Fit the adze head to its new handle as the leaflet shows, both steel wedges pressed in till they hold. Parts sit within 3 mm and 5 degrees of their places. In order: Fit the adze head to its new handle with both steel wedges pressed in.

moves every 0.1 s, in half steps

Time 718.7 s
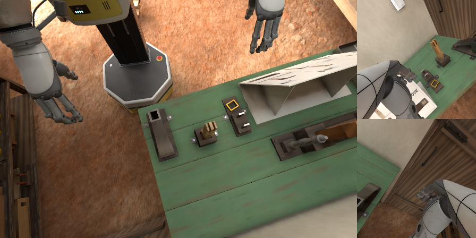C574 R429606292500600500514500401104t509490633i525612635m507613635r489613631e339564311 L551612345500600500486500599104t509510633i525388635m506387635r489387631e561615439

R497498503 L497498503
R496498502 L496498502
R492498504 L494498498 B501500502
R488498506500502500500 L493496497500502500500 B503500505
R484498507500504500500 L488496496500504500500 B504500507
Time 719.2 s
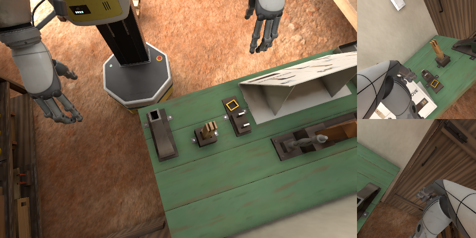C574 R429605292500600500514500401104t509490633i525612635m507613635r489613631e339564310 L551612345500600500486500599104t509510633i525388635m506387635r489387631e561615439

R481500508500504500500 L487498494 B505500508
R475498511500504500500 L484498492498504499500 B506500510
R471498513500504500500 L481498492500506500500 B507500513
R468498513500506500500 L478498489500506500500 B508500514
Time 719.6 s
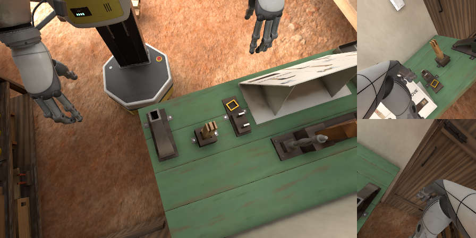C574 R429605292500600500514500401104t509490633i525612635m507613635r489613631e339564307 L551612345500600500486500599104t509510633i525388635m506387635r489387631e561613440

R464498514500506500500 L476498487500506500500 B509500516
R460498515500506500500 L474498485500506500500 B510500518
R460500518500508500500 L472496486500508500500 B510500519
R457498517500510500500 L470496485497508500500 B511501520
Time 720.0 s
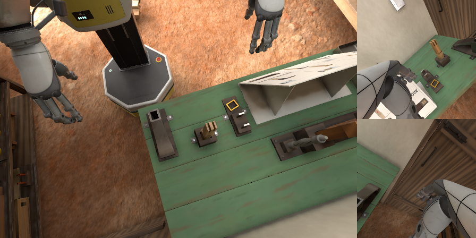C574 R429606292500600499514499401104t509490633i525612635m507613635r489613631e340563301 L550612345500600501486499599104t509510633i525388635m506387635r489387631e562610443

R454498519501508501500 L469498484497508500500 B512501522
R452498520501508501500 L467498482500510500500 B513500523
R450500521501510501500 L466498480500510500500 B513500523
R447498520500510500500 L465498481500510500500 B513500524
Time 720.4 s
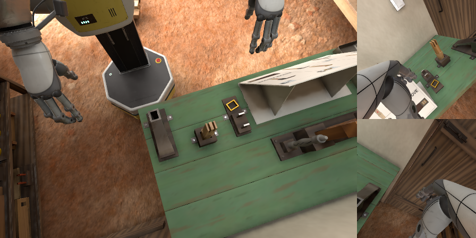C574 R429606292500600500514500401104t509490633i525612635m507613635r489613631e342562293 L550612345500600500486500599104t509510633i525388635m506387635r489387631e562605446

R449498522500510500500 L465498483499510501500 B513500524
R449498524501510502500 L466498482498510501500 B514500524
R449498520501510502500 L465498480500508500500 B514501524
R448498519501508502500 L465498479500508500500 B513501525
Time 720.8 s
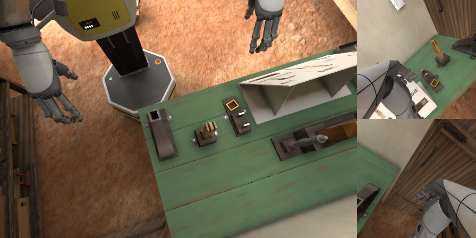C574 R429605292500600500514500401104t509490633i525612635m507613635r489613631e345561285 L551612345500600501486499599104t509510633i525388635m506387635r489387631e562600449

R449500520501508502500 L467496480498510501500 B513500524
R451498522500510500500 L467496483498510501500 B513500523
R451498518500510500500 L467498482500508500500 B513500522
R454500518501508502500 L469498483500508500500 B512500522
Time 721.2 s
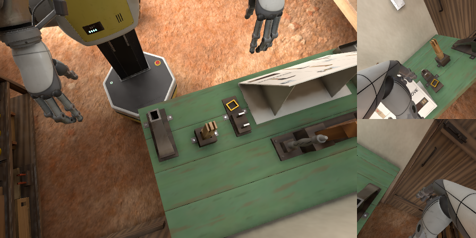C574 R429605292501600500514499401104t509490633i525612635m507613635r489613631e349561277 L551612346500600501486499599104t509510633i525388635m506387635r489387631e561592452

R456500518501508502500 L470498484498508501500 B511500521
R459498517501508502500 L472498487498508501500 B510501519
R463496516500506500500 L475498487497506499500 B510500517
R466498514500506500500 L478498488498506501500 B509500516
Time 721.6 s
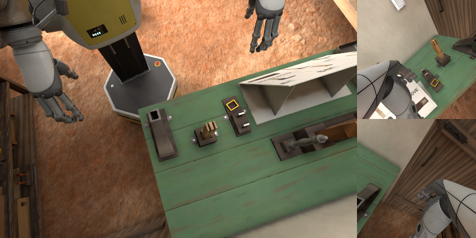C574 R430605292500600500515499401104t509490633i525612635m507613635r489613631e353560272 L551612346500600500485500599104t509510633i525388635m506387635r489387631e560586455

R467500511500506500500 L478496487500506500500 B508500515
R471500510501504502500 L481498490500504500500 B507500512
R478498510501504502500 L483498494500504500500 B506500510
R482498508 L485498494 B505500509
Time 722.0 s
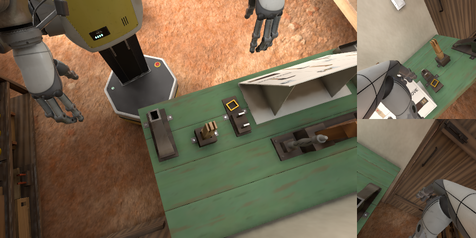C574 R430605292500600500515500401104t509490633i525612635m507613635r489613631e356559268 L551612346500600501485499599104t509510633i525388635m506387635r489387631e558580457

R485498506500502500500 L491498496500502500500 B504500507
R488498504 B502500504
L496498500
hold
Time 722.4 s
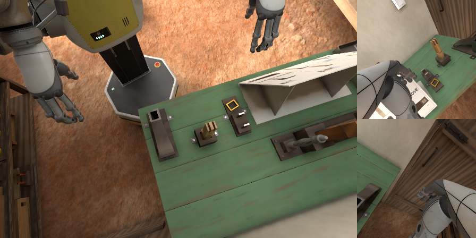C574 R430605292500600500515500401104t509490633i525612635m507613635r489613631e357559266 L551612346500600500485499599104t509510633i525388635m506387635r489387631e557578458

hold
hold
hold
hold
Rr499486501
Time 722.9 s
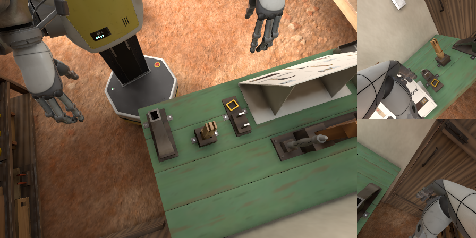C574 R430605292500600500515500401104t509490633i525612635m507613635r489613631e357559266 L551612346500600500485499599104t509510633i525388635m506387635r489387631e557578458

Rr499458493
Ri501500500r500436464
Rr501451446
Rr502477455
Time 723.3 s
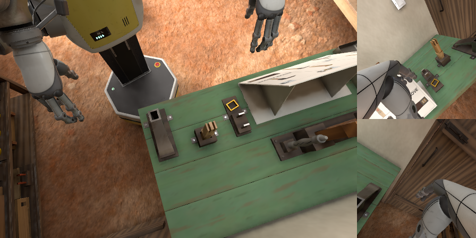C574 R430605292500600500515500401104t509490633i526612635m507613635r488547596e357559266 L551612346500600500485499599104t509510633i525388635m506387635r489387631e557578458

hold
Rr501499493
Rr500501495
Li499500500m500503500
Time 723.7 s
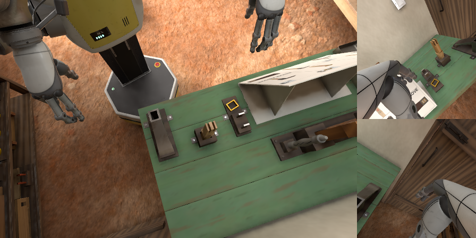C574 R430605292500600500515500401104t509490633i526612635m507613635r490543573e357559266 L551612346500600500485499599104t509510633i525388635m506387635r489387631e557578458

Rr500500498 Li497500500m499521497r499514501
Li494500500m499551481r499542493
Li493500500m500558455r500564464
Lm501538452r501549446
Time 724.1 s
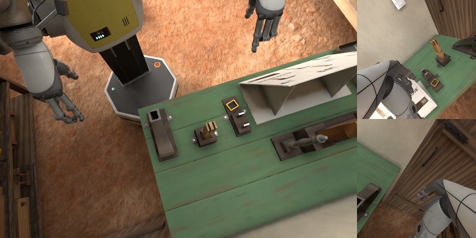C574 R430605292500600500515500401104t509490633i526612635m507613635r489543571e357559266 L551612346500600500485499599080t509510633i519388634m505440613r487434620e557578458

Lm501513468r502523455
Lm501501489
Lm500500496r501501493
Lr500500495
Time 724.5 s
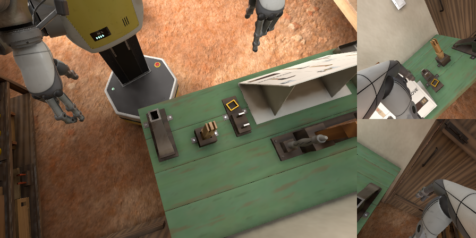C574 R430605292500600500515500401104t509490633i526612635m507613635r489543571e357559266 L551612346500600500485500599073t509510633i517389635m507452581r489457575e557578458

R497500504502500499500
R503504510506502499500
R509512520517504498500
R516520535529506498500e516510492
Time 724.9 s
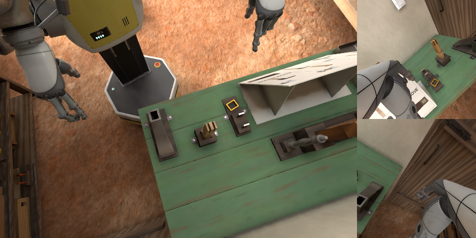C574 R431607295501600506514506401104t509490633i526612635m507613635r489543571e358560266 L551612346500600500485500599073t509510633i517389635m506453580r489457571e557578458

R523526547539512497500e523514488
R528528562551518498500e530522484
R535524574563524499500e535530481
R543518586572532500500e542538480
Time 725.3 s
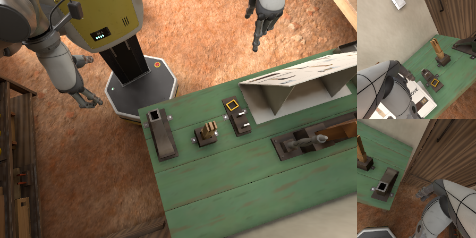C574 R437612309505592540502540408104t509490633i526612635m507613635r489543571e365564263 L551612346500600500485499599073t509510633i517389635m506453580r489457571e557578458

R553506592580542505500e545542478
R564492595589554514500e551550477
R579476589596564524500e554558478
R595462577599574533500e555564480
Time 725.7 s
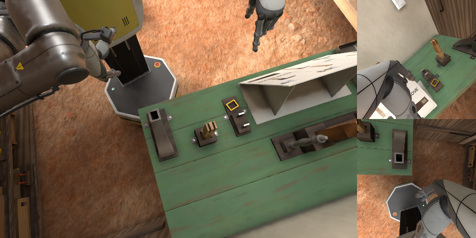C574 R452609330522554581468583454104t509490633i526612635m507613635r489543571e376572258 L551612346500600500485500599073t509510633i517389635m506453580r489457571e557578458

R614450557600580544500e557566483
R632436541598584552500e556548491
R648422528592586553500e557520501
R653412521580586553500e552488509
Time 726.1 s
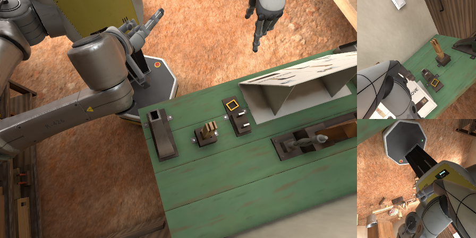C574 R482595340562512578436565541104t509490633i526612635m506613635r489543571e389580257 L551612346500600501485499599073t509510633i517389635m506453580r489457571e557578458

R651414511567586550500e548460518
R645428496558586551500e543444525
R634450479552586552500e538438530
R624470464550586553500e537434535
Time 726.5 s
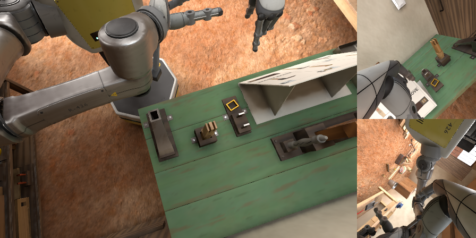C574 R515580338592518534463514592104t509490633i526612635m506613635r489543571e400567263 L551612346500600501485499599073t509510633i517389635m506453580r489457571e557578458

R608490452545588551500e534432539
R587508443538588550500
R564520432532588548500
R541528428528588544500e523434549
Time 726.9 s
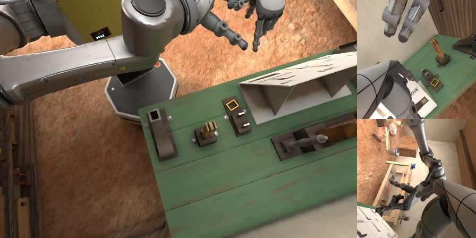C574 R535583324585551486526483595104t509490633i526612635m506613635r489543571e407552273 L551612346500600501485499599073t509510633i517389635m506453580r489457571e557578458

R519534424522586541500e522440550
R497536427517580536500
R481532431512576532500
R471526436510570527500
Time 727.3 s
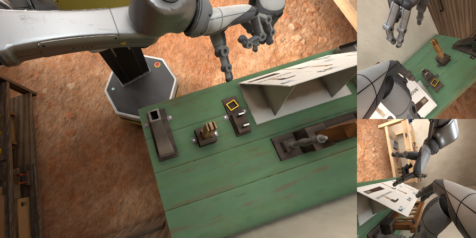C574 R535592307549575455578485561104t509490633i526612635m506613635r489543571e410540283 L551612346500600501485499599073t509510633i517389635m506453580r489457571e557578458

R463520447505562522500
R460514455503554519500
R461510464501546515500
R465506473499536512500
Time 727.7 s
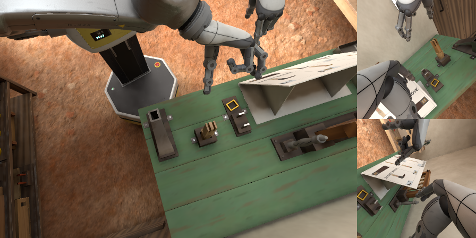C574 R527596296518582445597495526104t509490633i526612635m506613635r489543571e411533290 L551612346500600501485499599073t509510633i517389635m506453580r489457571e557578458

R473504483498524510500
R484500491498514505500
hold
R496498500
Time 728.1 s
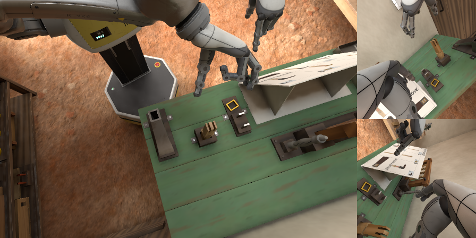C574 R523597293508582443599500514104t509490633i526612635m506613635r489543571e412531293 L551612346500600500485499599073t509510633i517389635m506453580r489457571e557578458

hold
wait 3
R496496500
R494496501
hold
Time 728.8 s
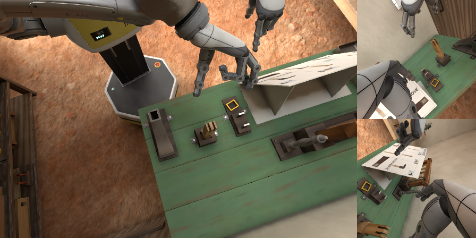C574 R523597293508582443599500514104t509490633i526612635m506613635r489543571e411530293 L551612346500600500485500599073t509510633i517389635m506453580r489457571e557578458

hold
hold
R504520507505498502500t501505501i500496501m500496500 Lt501495501i500504501
R512542514511492503500t501509501i500492501m500493500e524522490 Lt501491501i499507501
R520562517519486506500t502511500i500490500m500490500e530536480 Lt502489500i500509500
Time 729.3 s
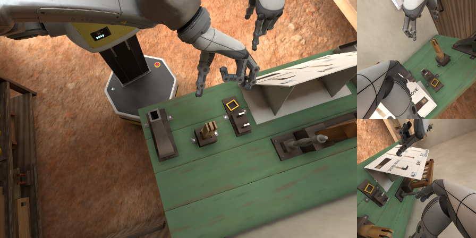C574 R524601295508584446599501516097t509495634i526607636m506609635r489543571e413532292 L551612346500600500485500599064t509505634i517396637m506453580r489457571e557578458

R524574519524482507500t502510500i500490499m500490500e534550471 Lt502490500i500505499
R526582520530478509500t502509500i500491499m500490500e538562464 Lt502491500i500504498
R527586522534474509500t502509500i500491500m500490500e538570462 Lt502490500i500505499
R530588523537472510500t502510500i500490500m500489500 Lt502490500i500507500
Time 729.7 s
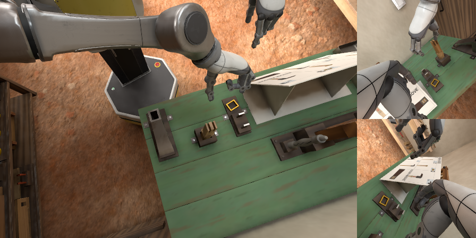C574 R530616299509593463596503529074t511506634i526596635m506597635r489543571e421544285 L551612346500600500485500599050t511494634i516402635m506453580r489457571e557578458

R529588521537472510500t502510500i500494500m500489500 Lt502490500i500509500
R530588518534474509500t501504500i500495500m500495500 Lt502490500i500510500
R532590517531478506500t500503500i500496500m500496500 Lt502491500i500511500
R533590514521484505500i500498500e549612485 Lt501492500i500511500
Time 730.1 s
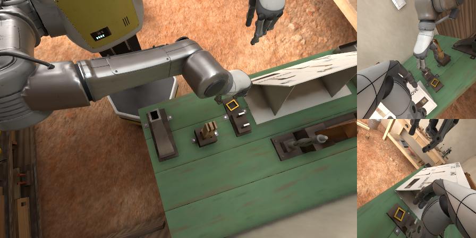C574 R538639305506600492587499550054t513516634i526586635m506586635r489543571e430568276 L551612346500600500485500599029t514479634i517416636m506453580r489457571e557578458

R533588512513492502500t500509499i499495500m500495499r500501498e547590503 Lt501494500i500511500
R530576509t500501500i500499500m500499500r499500500e541570510 Lt501493500i500510500
R526566507r500500501e533556512 Lt501494500i500505500
R520550503499500498500e527540513 Lt500498500i499504500
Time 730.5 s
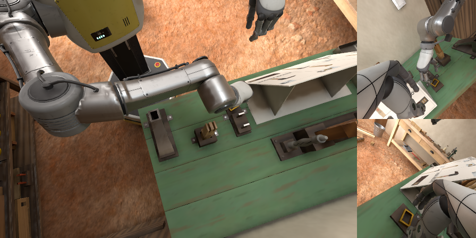C574 R545656307504600498585497553049t513519634i525584635m506583635r489543571e438583278 L551612346500600500485500599015t515471634i517428636m506453580r489457571e557578458

R513536502 Lt500501500i500502500
R504518500 Lt500496499i500507498m500500499r500500499
R500504500 Lt500499500i500501500m500500501r500499500
Li500501500m500500501
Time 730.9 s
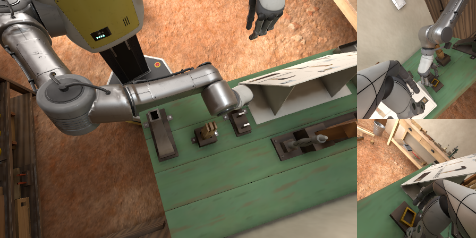C574 R547661307504600498585497553050t513518634i526584635m506584635r489543572e441587279 L551612346500600500485499599011t515469634i517431635m507453580r489456571e557578458

Lt500496499i501504499m500500499r500500499
Lt500499500i500499500m501500500r500501500
Lm500500501
L496496502m500500501r500500501
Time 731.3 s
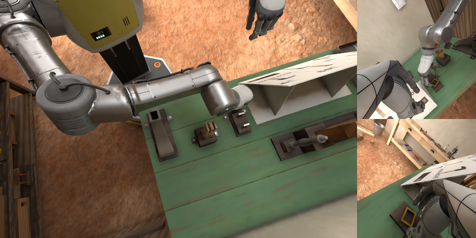C574 R547661307505600498585497553050t513518634i526584635m506584635r489543572e441587279 L551612346500600500485499599010t515468634i517431635m507453581r489457571e557578458

L495496503
hold
hold
hold
R506510506
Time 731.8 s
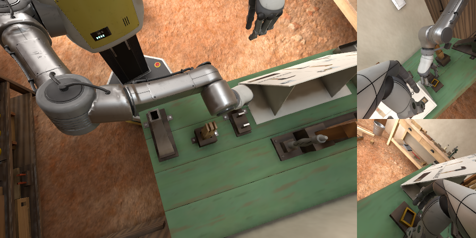C574 R547661307505600498585497553050t513518634i526584635m506584635r489543572e441587279 L551612346500600500485500599011t515469634i517430635m507453581r489457572e557578458

R513524511500498500500
R510530511
R502524504499500498500
R496518502
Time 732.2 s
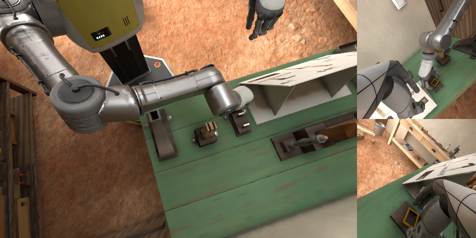C574 R549667308505600498585497553050t513518634i526584635m506584635r489543572e443591280 L551612346500600500485499599011t515469634i517430635m507453581r489457572e557578458

R496512500
R496506502
hold
hold
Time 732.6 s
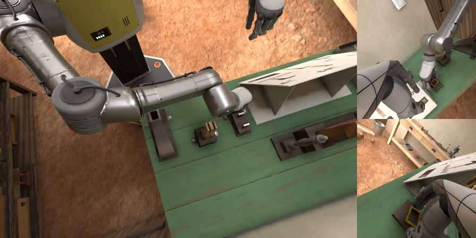C574 R549669309505600498585497553050t513518634i526584635m506584635r489543572e444592280 L551612346500600500485500599011t515469634i517430635m507453581r489457572e557578458

hold
R497498499t501503500i500497500m500497500
Rt501505500i500495500m500495500
Rm500495500
Rt501504500i500495500m500495500
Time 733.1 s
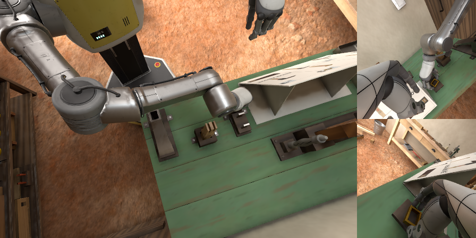C574 R549669308505600498585497553042t514522634i526580635m506579635r489543572e444592280 L551612346500600500485499599011t515469634i517430635m507453581r489457572e557578458

R496498502t501504500i500495500m500495500
Rt500499500i500495500m500498500
Rt500501500i499500500
Rt501509498i499498499m500496498r500500498
